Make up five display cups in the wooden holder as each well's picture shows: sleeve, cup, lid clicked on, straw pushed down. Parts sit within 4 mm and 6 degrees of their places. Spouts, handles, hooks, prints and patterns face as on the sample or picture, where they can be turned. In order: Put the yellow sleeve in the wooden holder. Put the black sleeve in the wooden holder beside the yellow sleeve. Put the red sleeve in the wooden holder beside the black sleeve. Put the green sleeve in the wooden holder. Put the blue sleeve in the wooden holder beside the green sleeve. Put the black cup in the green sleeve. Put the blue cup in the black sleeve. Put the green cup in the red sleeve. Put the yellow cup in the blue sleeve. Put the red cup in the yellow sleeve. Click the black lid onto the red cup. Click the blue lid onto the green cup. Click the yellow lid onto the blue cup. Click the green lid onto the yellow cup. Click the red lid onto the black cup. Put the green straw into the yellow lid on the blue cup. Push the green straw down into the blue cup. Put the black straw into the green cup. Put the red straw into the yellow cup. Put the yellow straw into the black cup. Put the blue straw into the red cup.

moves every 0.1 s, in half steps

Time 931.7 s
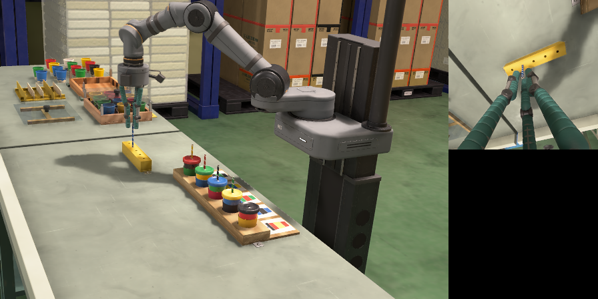C520 R434650708500600500573500431017e487556692

R500520500
R500510500
hold
hold
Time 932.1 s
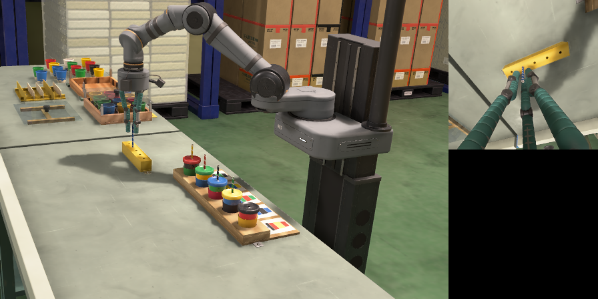C520 R434653709500600500573500431017e486557692

R500498500500500500490
hold
hold
hold
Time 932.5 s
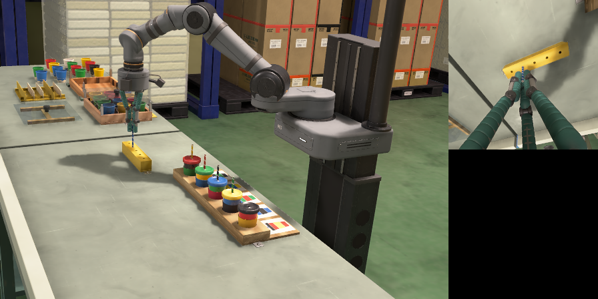C520 R434653709500600500573500431006e486557692

hold
hold
R500486500
R500468500
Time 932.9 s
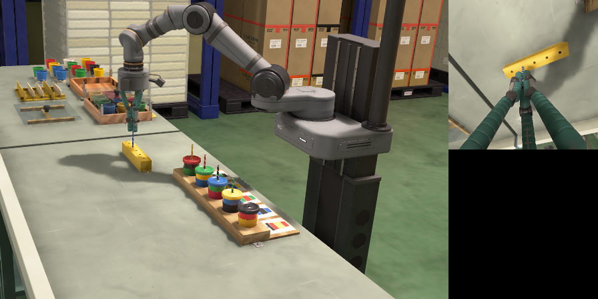C520 R434652709500600500573500431005e487557692

R500446500
R503432496
R513436482
R528450460
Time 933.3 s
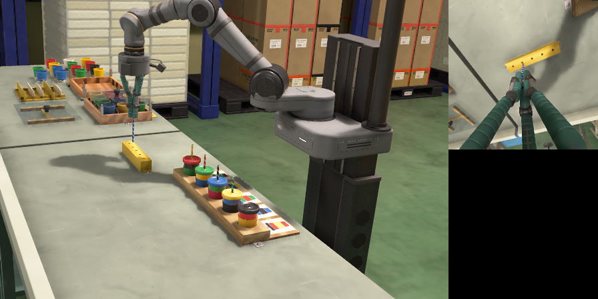C520 R435639707500600500573500431005e491551691

R546464437
R557474421
R564480414
R564484414
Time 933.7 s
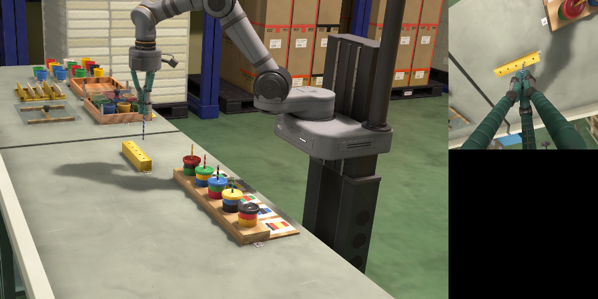C520 R447632691499600500573501431005e503542679

R562484414
R564484414e562478440
R565484412
R565484410
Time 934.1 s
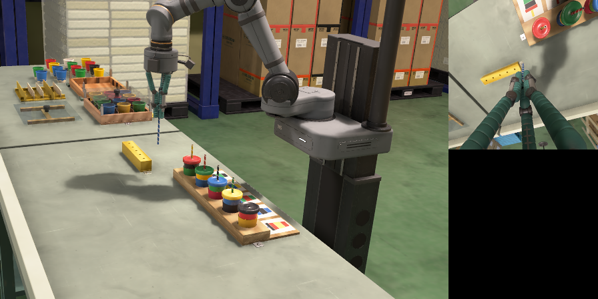C520 R461628672499600500573501431005e517536666

R562484414
R562484416
R562484416
R565484412
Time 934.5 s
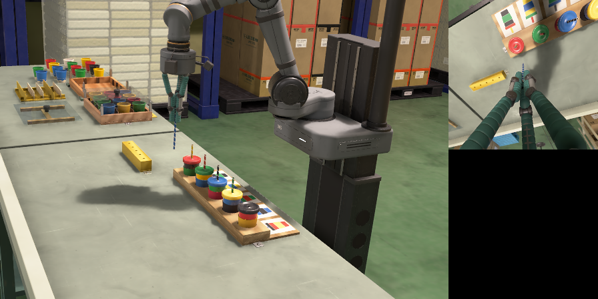C520 R475625653499600500573501431005e531532657

R565484412
R564484414
R562484416
R562486414
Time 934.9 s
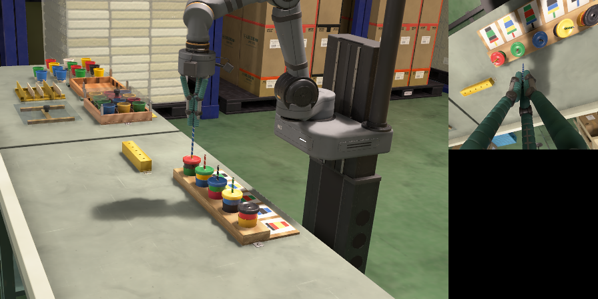C520 R489621634499600500573501431005e543530650

R563484412
R562484414
R562484416
R562484416
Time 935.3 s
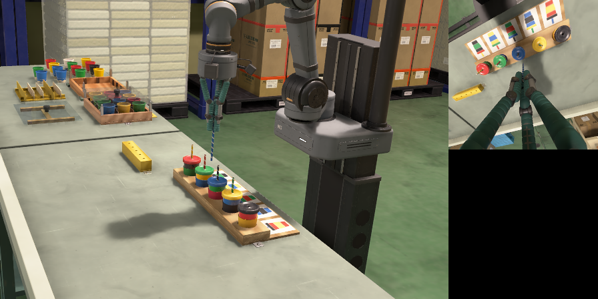C520 R503618615500600500573501431005e552530644

R562484414
R564486414e529504465
R564494414
R562506416
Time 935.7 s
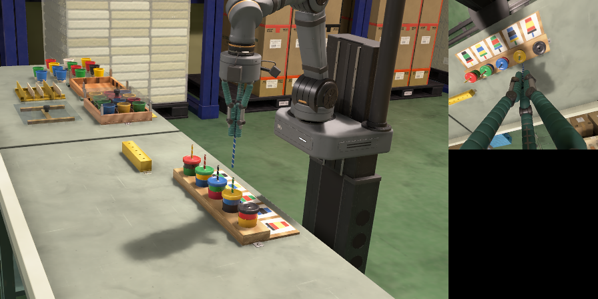C520 R517615596500600500573500431005e559531637

R552536426
R539562442
R525568466
R511556486
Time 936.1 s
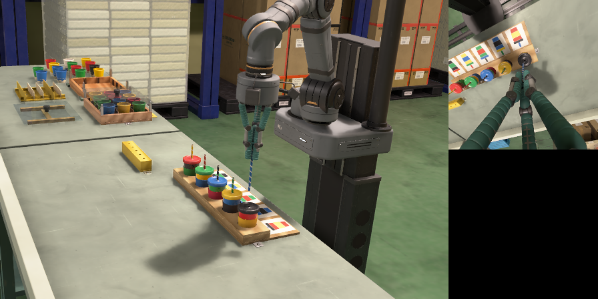C520 R526626584500600501573501431005e560533628

R500538498
R498522502
R500510500
hold
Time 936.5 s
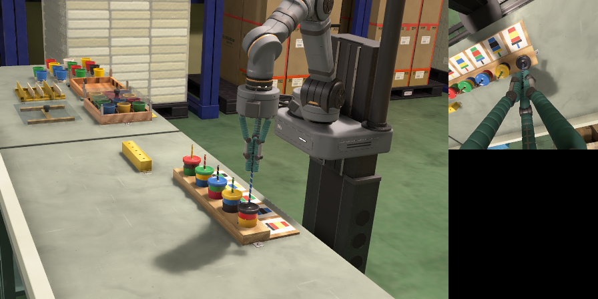C520 R527632583500600500573500431005e559534626

hold
hold
R498506500
R498514498
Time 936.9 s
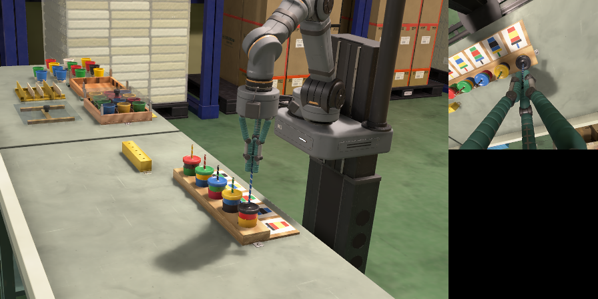C520 R527632583500600500573500431005e559534626

R498518498
R500520500
R500526500
R500534500
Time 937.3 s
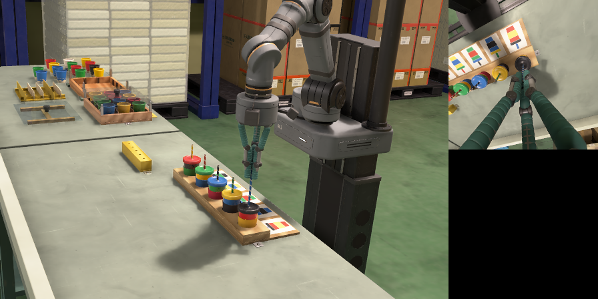C520 R526637583500600500573500431005e558535625

R500548500
R500558500
R500562500
R500558500
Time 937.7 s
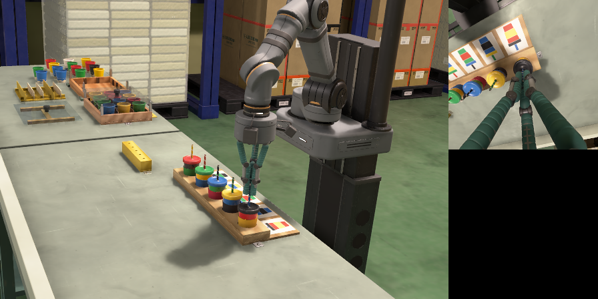C520 R526649583500600500573500431005e555539620

R500546500
R500532500
R500522500
R500516500498500500511
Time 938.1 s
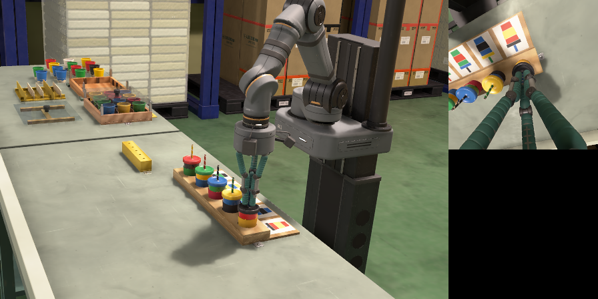C520 R526655583500600500573500431006e553541617

hold
hold
hold
hold
hold
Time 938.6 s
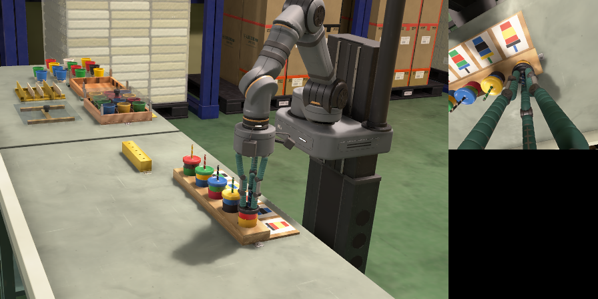C520 R526656583500600499573499431017e553541617

R500488500
R500474500
R500452500
R500434500
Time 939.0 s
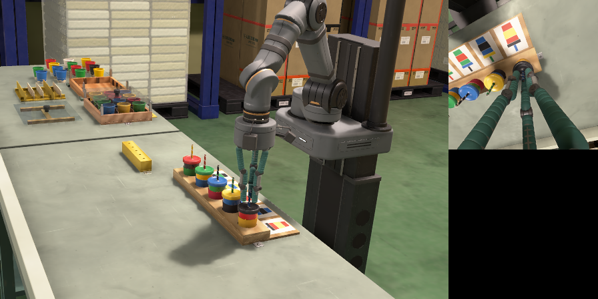C520 R526650583500600499573499431017e555539620

R500424500
R500422500502500498500e520484524
R502426500
R502430498
